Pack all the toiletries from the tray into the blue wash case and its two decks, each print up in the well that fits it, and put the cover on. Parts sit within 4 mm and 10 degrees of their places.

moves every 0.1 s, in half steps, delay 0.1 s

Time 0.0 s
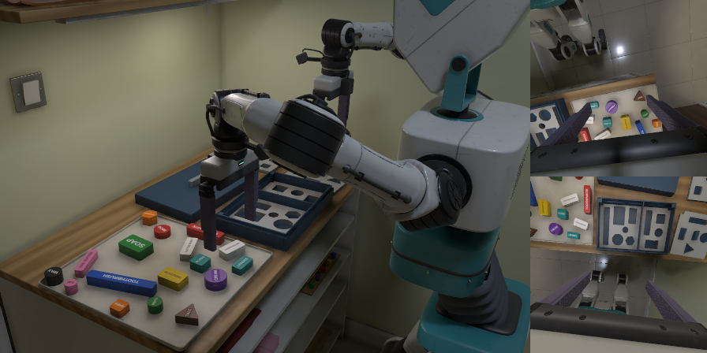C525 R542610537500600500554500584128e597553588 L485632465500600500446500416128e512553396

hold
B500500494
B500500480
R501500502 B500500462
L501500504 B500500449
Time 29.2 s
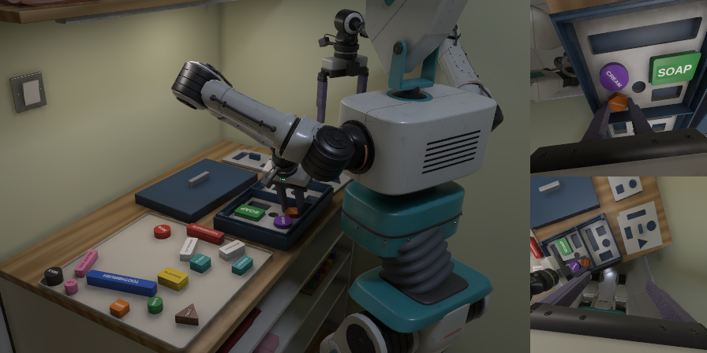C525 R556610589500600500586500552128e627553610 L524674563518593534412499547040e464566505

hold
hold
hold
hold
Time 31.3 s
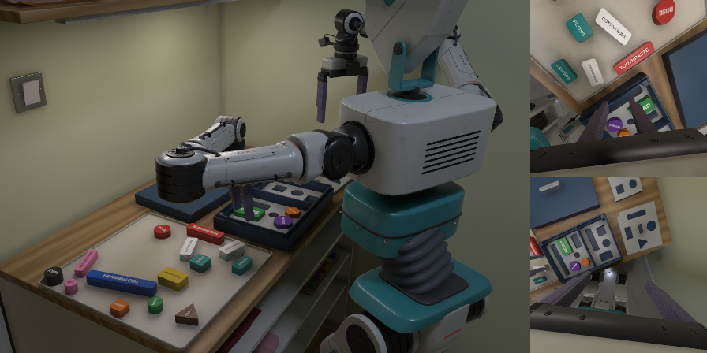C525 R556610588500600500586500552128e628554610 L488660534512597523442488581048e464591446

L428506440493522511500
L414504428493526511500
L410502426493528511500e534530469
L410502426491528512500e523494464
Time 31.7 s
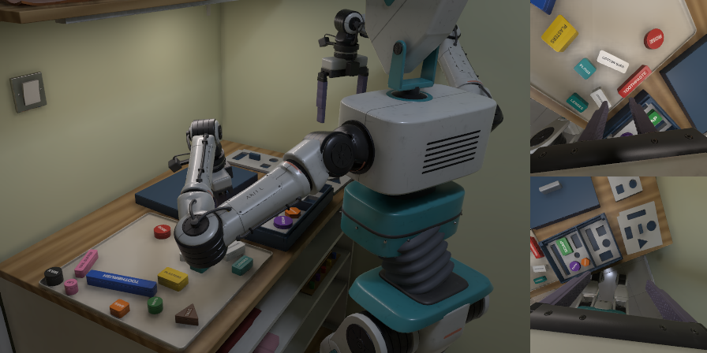C525 R556610589500600500586500552128e628553610 L472660522511598519459487590048e472620441

L410502426491528512500e517478467
L408502427491530512500e512478473
L408502427491530512500e508478478
L408500427493530511500e505472481
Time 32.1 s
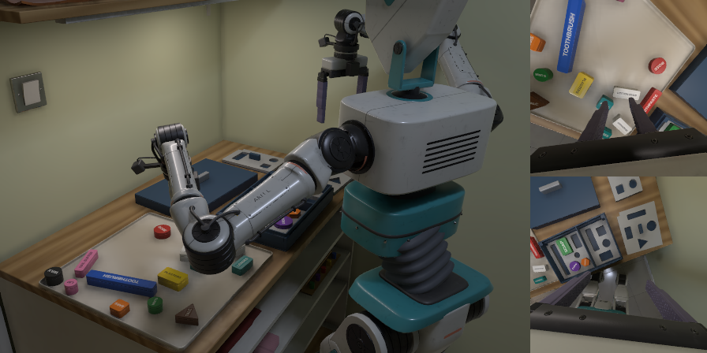C525 R556610589500600500586500552128e628553610 L451661505507599512484489598048e477618433

L408498427492530509500e500476490
L409500429490528510500e496484498
L409504429490528510500e494484499
L414516432492528509500e493484501
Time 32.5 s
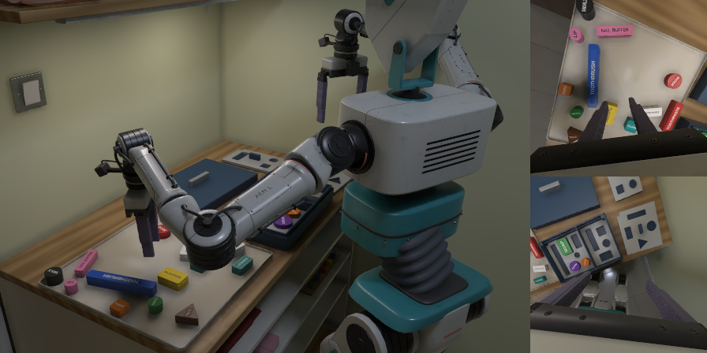C525 R556610589500600500586500552128e628553610 L434661491504600507505493600048e477615431

L425532439491528507500
L446538456492522506500
L470536478495514506500
L488524491496508505500
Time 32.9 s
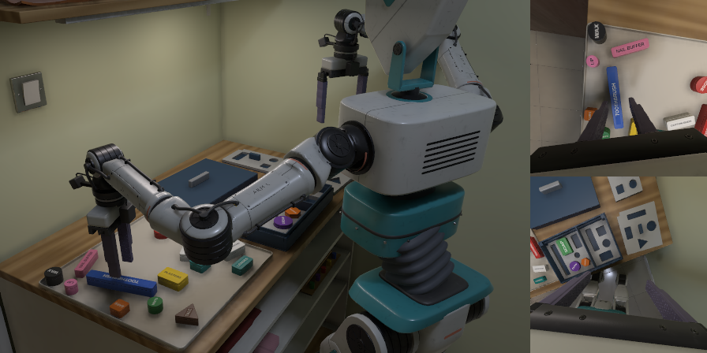C525 R556610589500600500586500552128e628554610 L420668481501600502524498597048e476612432

hold
hold
L499502498
L500510497
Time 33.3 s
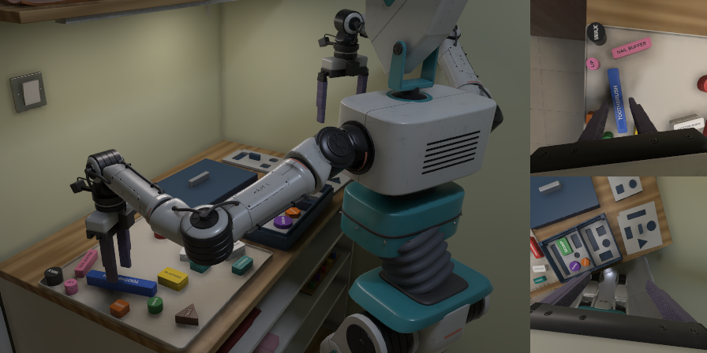C525 R556610589500600500586500552128e628554610 L419670480500600501526500597048e476612431

L502518496
L503522498499498498500
L502520499
L500514500
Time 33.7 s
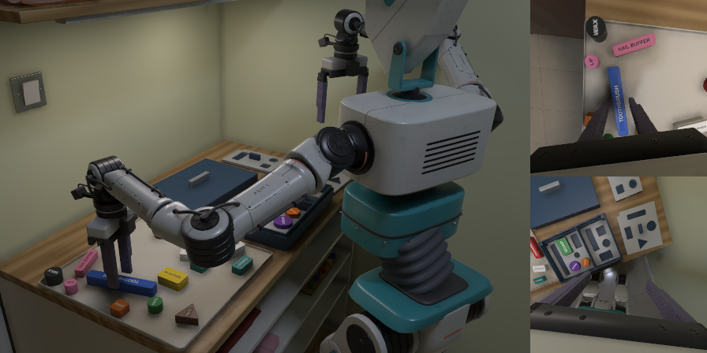C525 R556610589500600500586500552128e627554610 L420674479500600500525500597048e477613431

L498508501
L498504501
hold
hold
hold
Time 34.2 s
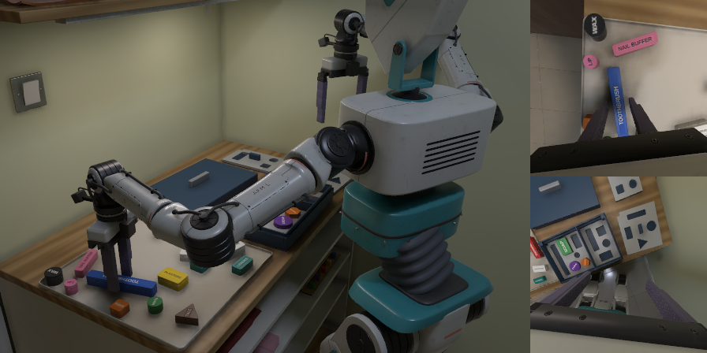C525 R556610589500600500586500552128e627554610 L420676480500600500525500597048e477613431

hold
hold
L502500499
hold
hold
hold
L500500500500500500474
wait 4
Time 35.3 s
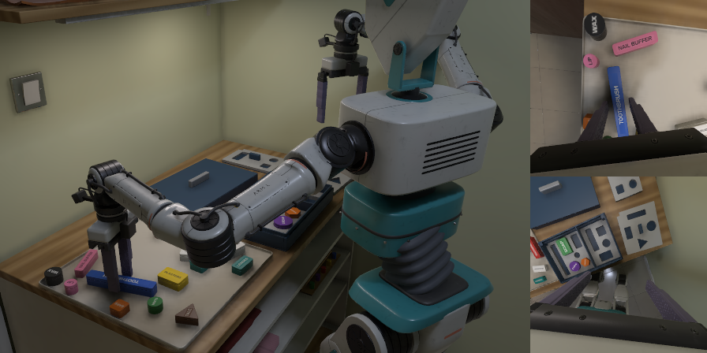C525 R556610589500600500586500552128e627554610 L420676479500600500525500597048e477613431

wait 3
L500500500500500500495
hold
hold
L500486500500500500504
L500468500
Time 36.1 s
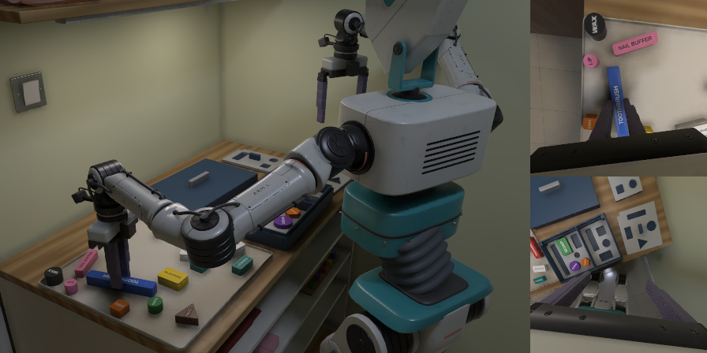C525 R556610589500600500586500552128e627554610 L420675479500600500525500597025e477613431

L506444505500502500500
L518428517500504500500
L544438537500506500500
L569460556500506500500e497494502
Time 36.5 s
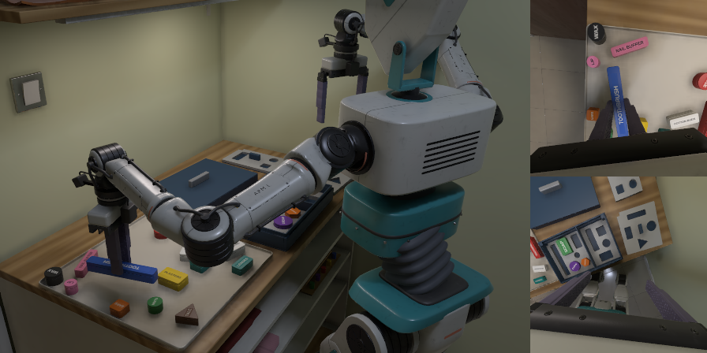C525 R556610588500600500586500552128e627554610 L422664481500600500527500596025e476613432

L580480564500506500500e497492502
L583492567500506497500
L584500569500506497500
L585502571502506499500
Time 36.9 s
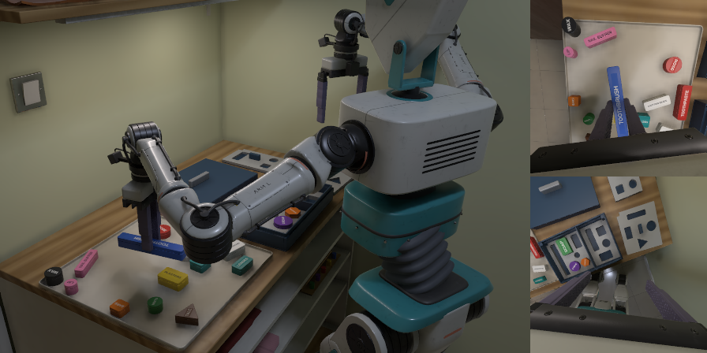C525 R556610589500600500586500552128e627553610 L441658496499600499532501595025e475611433

L585502571502508499500
L585502571500508497500
L585500571500506497500
L585500571502506499500
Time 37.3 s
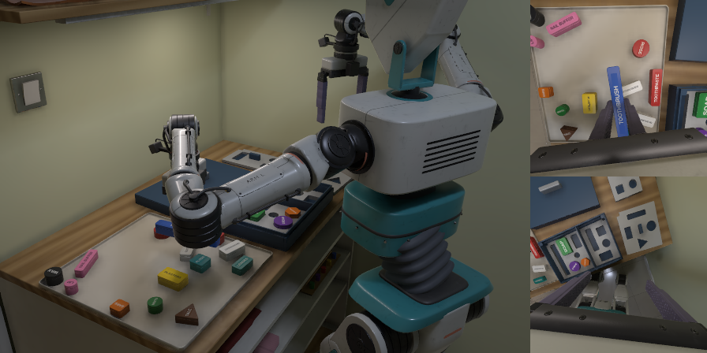C525 R556610588500600500586500552128e627553610 L457658509499600499537501593025e470605437

L586502572503506498500
L586502572503506498500e463414577
L585500571502508499500
L587502569500508497500
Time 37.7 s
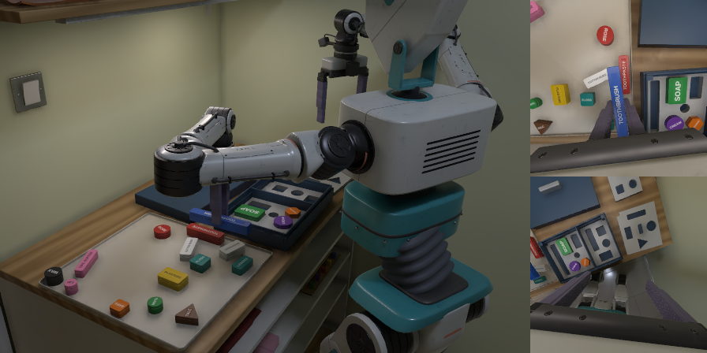C525 R556610588500600500586500552128e627553610 L476658524498600499541501591025e461587452

L583504567502506496500
L572510560503504498500e502434604
L549516540503504498500e506458574
L524520522e502488539
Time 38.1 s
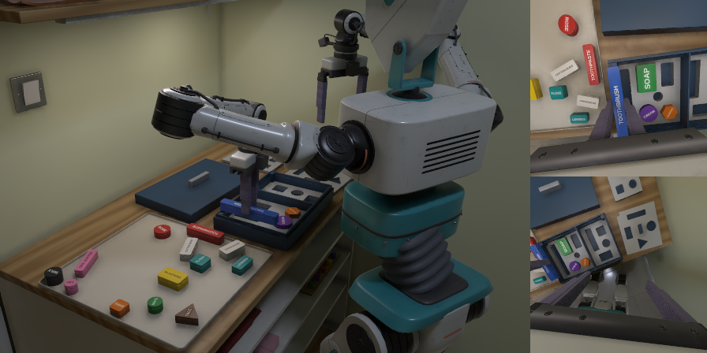C525 R556610589500600500586500552128e627553610 L494659538499600499546501589025e459569476

L509516508
hold
hold
hold
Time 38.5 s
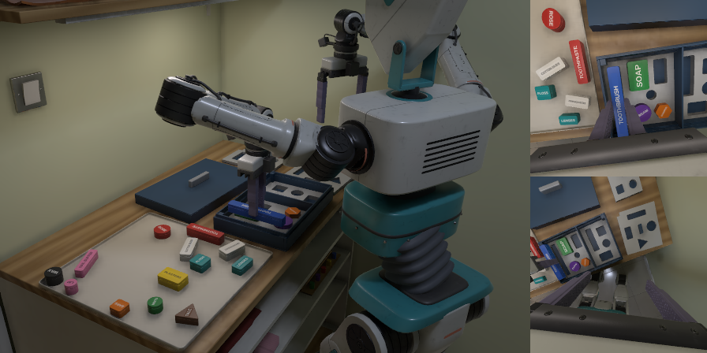C525 R556610589500600500586500552128e627553610 L497662541500600500546500589025e460568482

L500512503
L498524504500502500500e503492518
L498530501e505488519
L498528501e504498522
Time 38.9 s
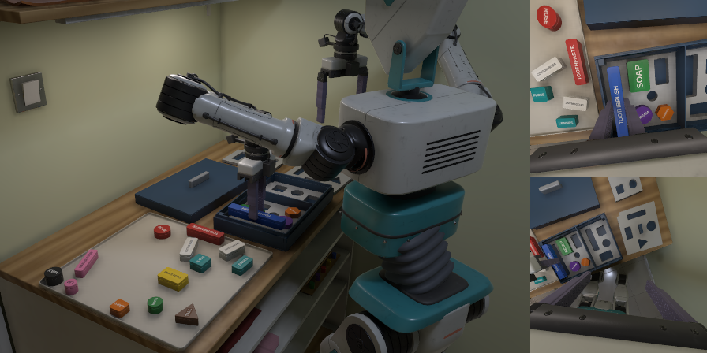C525 R556610589500600500586500552128e628553610 L497667541500600500547500588025e460566485

L500526500e502500519
L500524500500500500500e503496518
L500520500e505492516
L498518501e504496515
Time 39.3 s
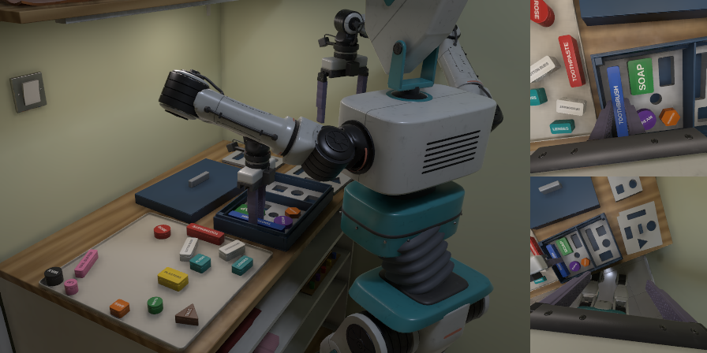C525 R556610589500600500586500552128e627553610 L497672541500600500547500588025e461566488

L498516501e500500510
L500514500
L502508499
hold
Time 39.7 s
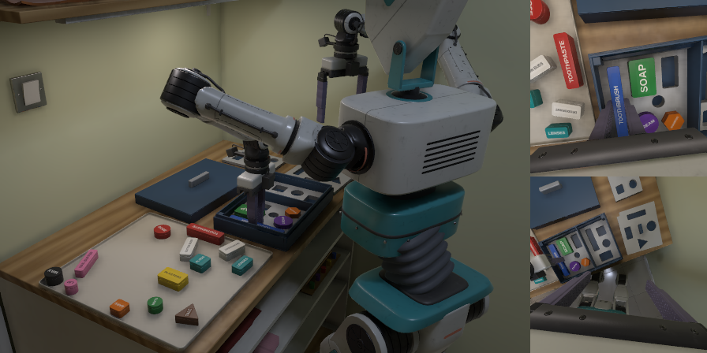C525 R556610589500600500586500552128e628553610 L497675542500600500547500588025e461566490

hold
hold
L500502500500500500512
hold
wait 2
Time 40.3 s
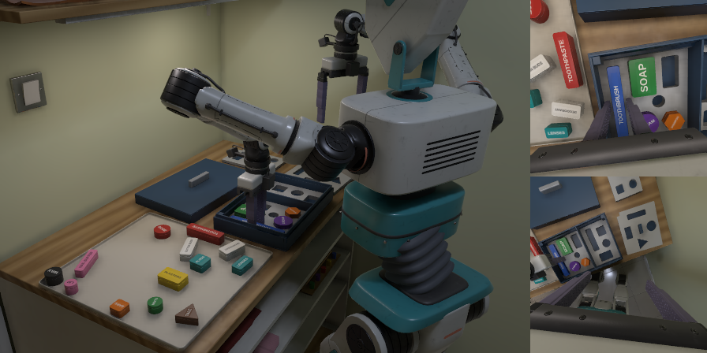C525 R556610589500600500586500552128e627553610 L497675541500600500547500588037e461566491

hold
hold
L500490500
L500478500
L500460500
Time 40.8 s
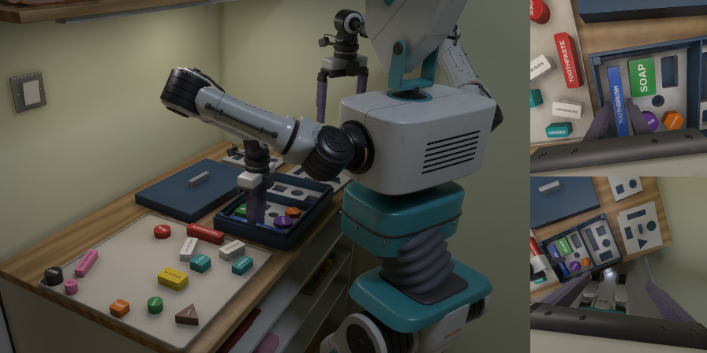C525 R556610589500600500586500552128e628553610 L497674541500600500547500588037e461566490

L500446500
L500440500
L500442500
L500456500
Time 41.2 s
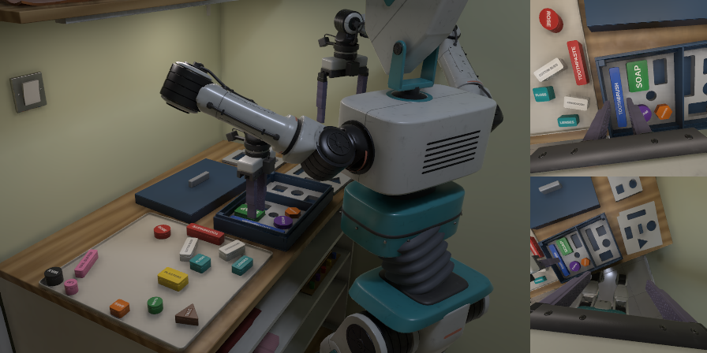C525 R556610589500600500586500552128e628553610 L497662542500600500547500588037e462561484

L500474500
L500488500
hold
hold
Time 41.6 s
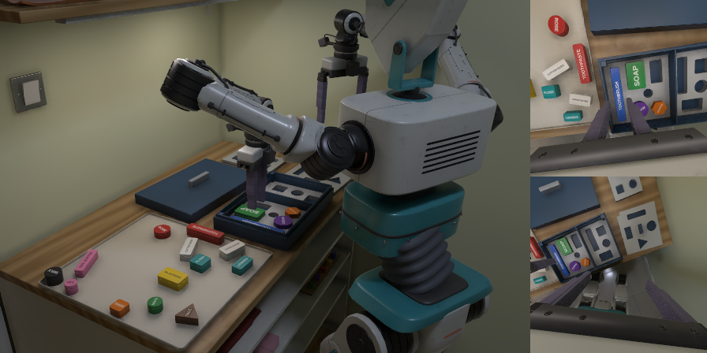C525 R556610589500600500586500552128e628553610 L497657541500600500547500588037e463559481

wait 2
B499500499
B499500489
L500500500 B500500472
B501500456
R502500503 L501500504 B500500447
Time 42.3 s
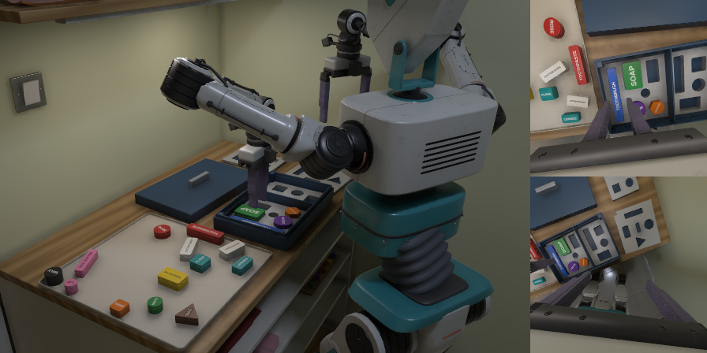C525 R560610589500600500588500548128e632553608 L498657545500600500551500586037e463559486

B500500447
R502500499 B500500456
B500500472
L499500498
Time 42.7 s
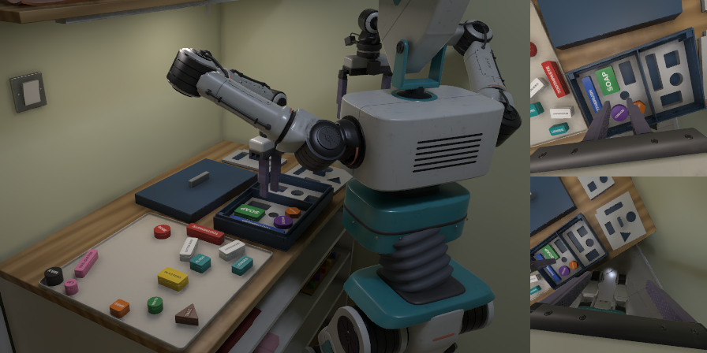C525 R574610594500600500594500534128e648554601 L507657559500600500563500577037e462559507

R496500498 L498500497
hold
R500500500
hold
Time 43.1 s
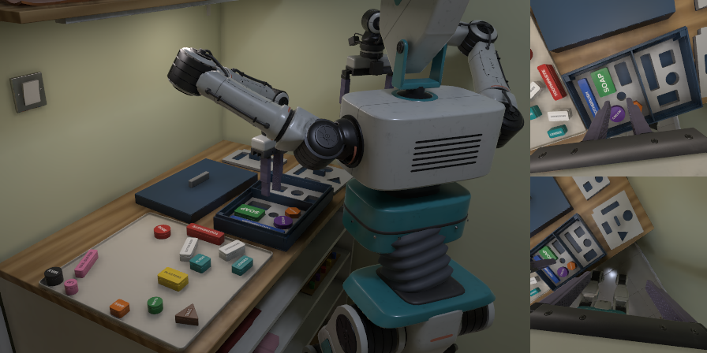C525 R575610594500600500595500533128e649554600 L507657560500600500565500576037e462559508

hold
hold
L491502489499500498517
L481502472498498497500
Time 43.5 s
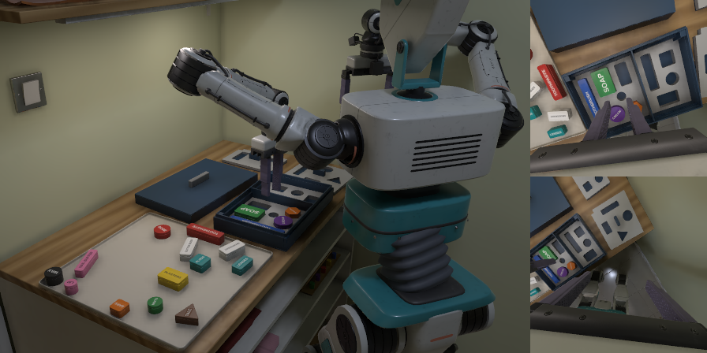C525 R575610594500600500595500532128e649554600 L507657560500600500565500576037e462559508

L464504450496496495500
L450506432495496494500
L452506431496496495500
L458506436496496495500
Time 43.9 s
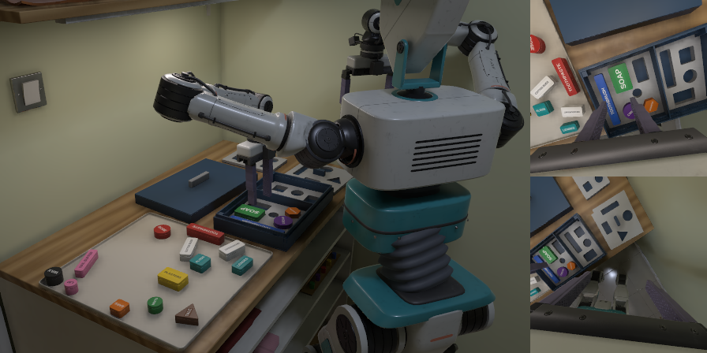C525 R575610594500600500595500532128e649554600 L498658548504600497563499578054e456569492

L460504442496496495500
L460506445494496495500
L459506443494496495500e530644441
L458506439495496496500e541606443
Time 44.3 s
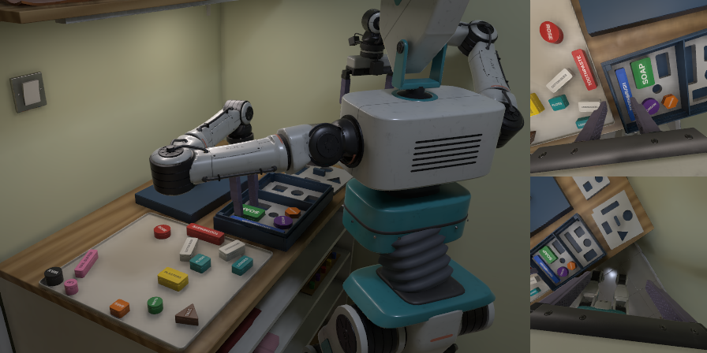C525 R575610594500600500595500532128e650553600 L488659535511599495560497580054e458608468

L449508428492496496500e547572436
L439508415491496495500e552546430
L435508409492494493500e552514424
L433508407492494493500e548486428
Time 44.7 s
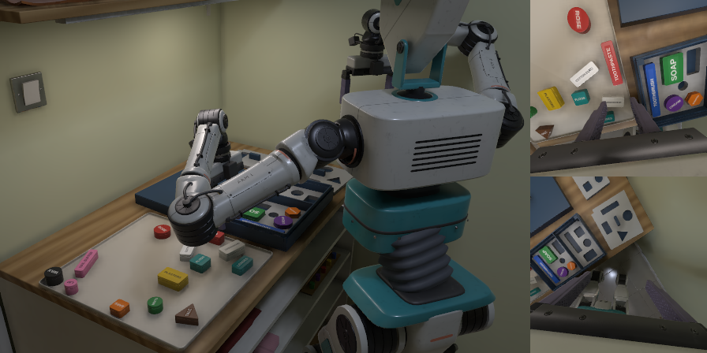C525 R575610594500600500595500532128e650554600 L478660520516598492557497582054e467619457

L437516412491494495500e542482440
L444530422491494495500e535492457
L461536447492496496500
L479532473
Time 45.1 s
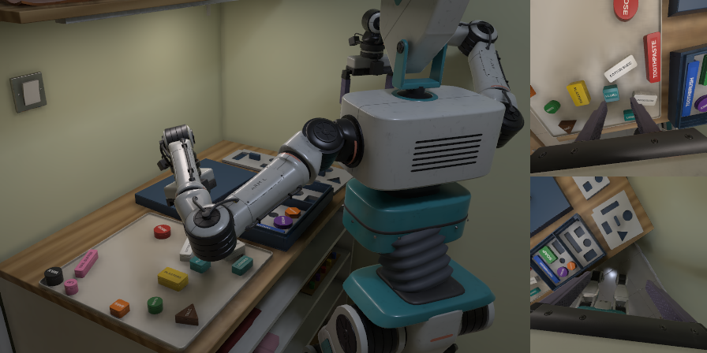C525 R575610594500600500595500532128e649554600 L465665502522597488553499585054e477618443

L493520491
L496508498498500501500
L498502501
hold
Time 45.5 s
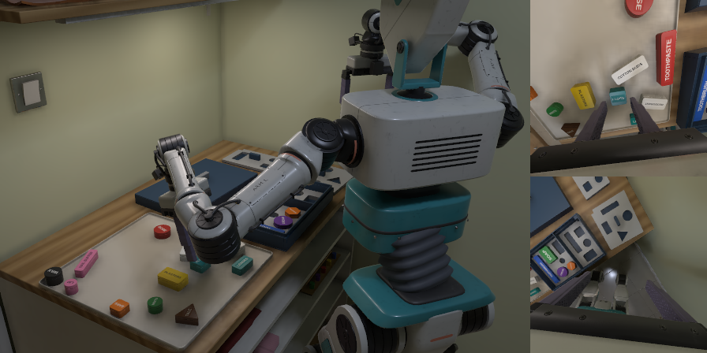C525 R575610594500600500595500532128e649554600 L464669500522597486553500585054e478618442

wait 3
L498500501
hold
hold
L502508499
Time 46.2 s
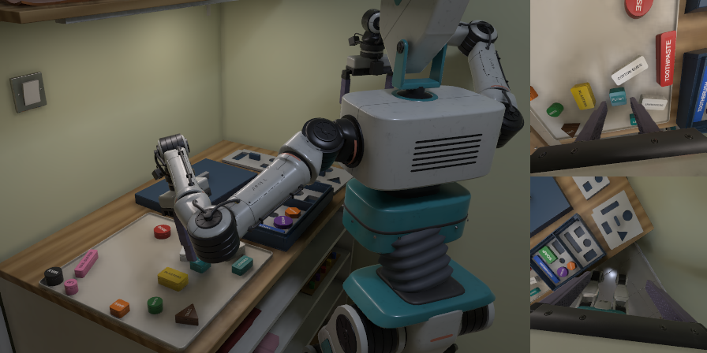C525 R575610594500600500595500532128e649554600 L464669500522597486553500585054e478618442

L503518498
L503522498
L502522499
L500516500502498499500
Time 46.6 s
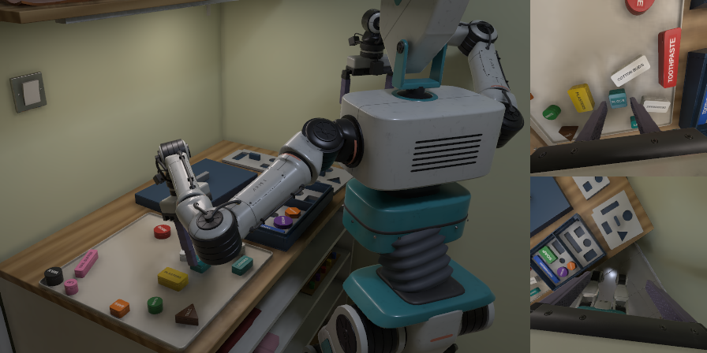C525 R575610594500600500595500532128e649554600 L464673500522597486553500585054e479619441

L502508499
L500504500500500500500
hold
hold
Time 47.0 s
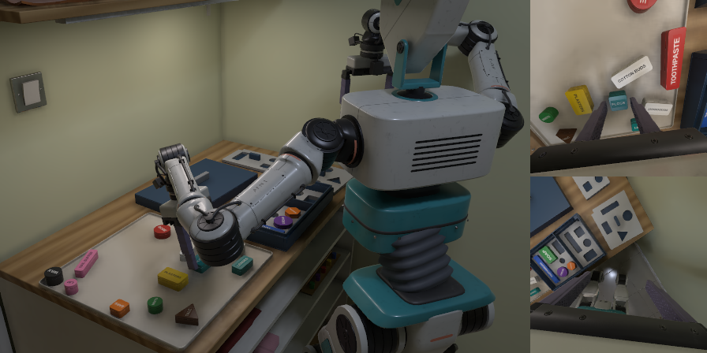C525 R575610594500600500595500532128e649554600 L464675500522597487552500585054e479619441

hold
L501498502500500500481
hold
L500500500
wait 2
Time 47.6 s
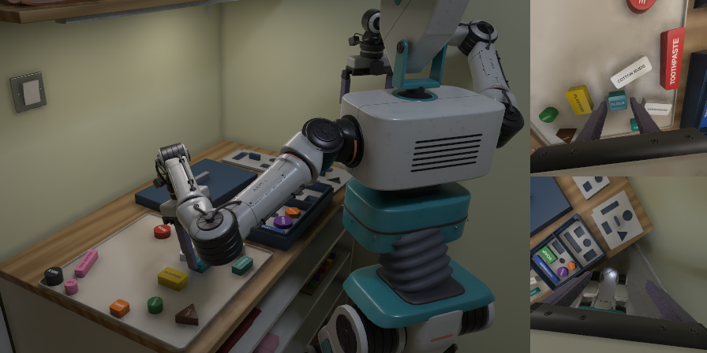C525 R575610594500600500595500532128e649554600 L464675500522597487552500585054e479619441

hold
hold
L500500500500500500495
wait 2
L500488500500500500504
L500470500
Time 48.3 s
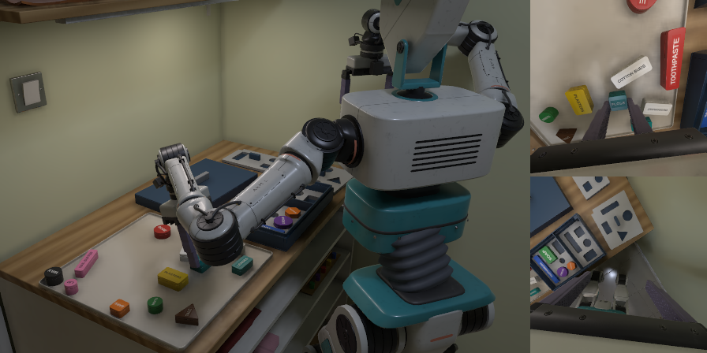C525 R575610594500600500595500532128e649554600 L464674500522597487552500585039e479619441

L501446502500494500500e491490505
L504424505500484500500e484468502
L509412515499474498500e475446504
L516410533499468498500e467438513
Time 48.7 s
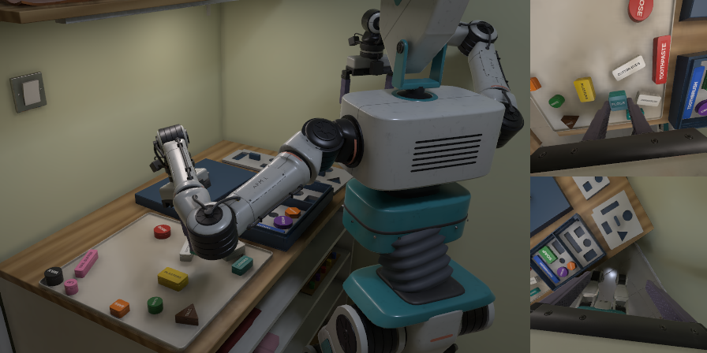C525 R575610594500600500595500532128e649554600 L465661501523597489545500589039e478616441

L527422555499466498500e461456528
L535440571499466498500e456480544
L541460585502464499500e456492554
L545480591502464499500e459496557
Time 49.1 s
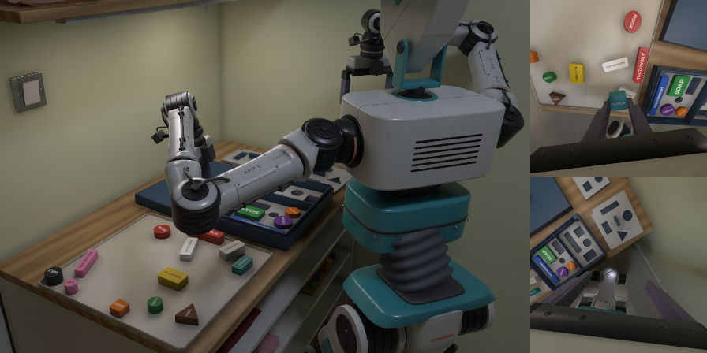C525 R575610594500600500595500532128e649553600 L472644516525597496517500599039e467606450

L545492594502464499500e461488558
L545498594502464499500e464476558
L543500588502466499500e469468555
L537500580502470499500e475466552
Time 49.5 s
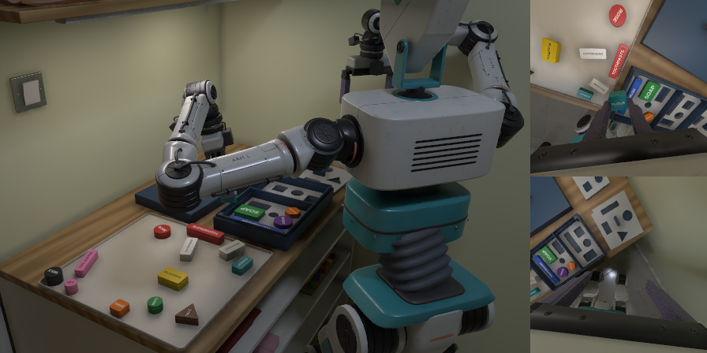C525 R575610594500600500595500532128e649554600 L483643536526597502490500600039e459601464

L527500558502478499500
L515502536503486500500
L508502517
L502500506500498500500
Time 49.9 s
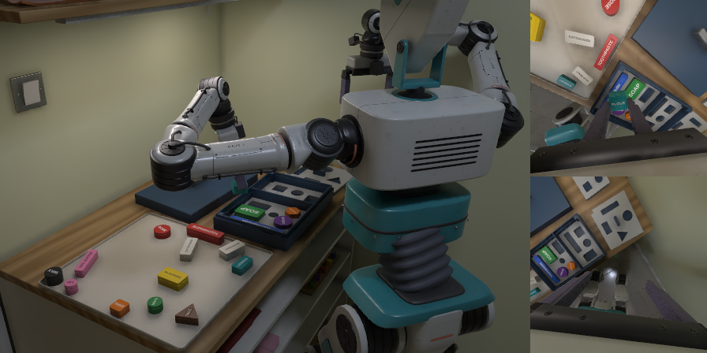C525 R575610594500600500595500533128e649553600 L487643545525597506479500598039e456596470

hold
hold
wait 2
L499502498500498500500
L498502501500496500500
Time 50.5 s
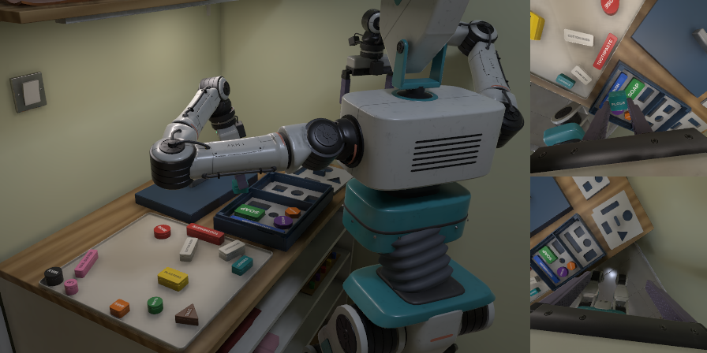C525 R575610594500600500595500532128e649553600 L487643546525597506478500598039e456596470

L498502501500496500500
L497502502500494500500
L497502502500492500500
Re500500500 L497502502500492500500e502512499
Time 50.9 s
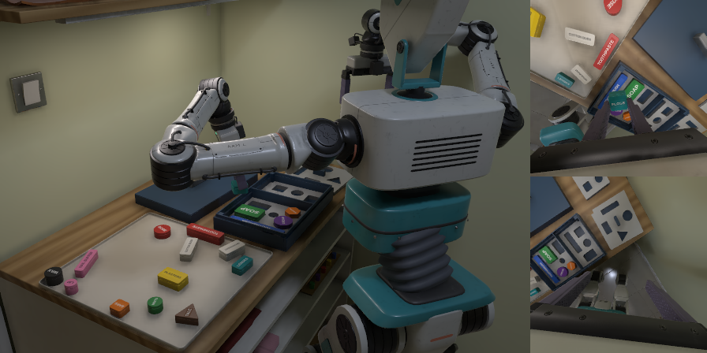C525 R575610594500600500595500532128e649553600 L486644546525597507474500597039e456596470

L496504505500490500500e500514497
L498504507500490500500e500510497
L501504507500490500500e501512504
L500504510500488500500
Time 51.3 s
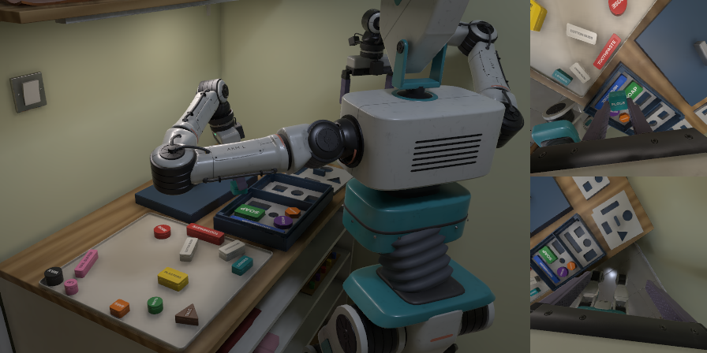C525 R575610594500600500595500532128e649553600 L486645547525597509466500594039e456599470

L500506510500488500500
L501506512500488500500e499508506
L504506515500488500500e497510510
L506506518501490502500e496502508
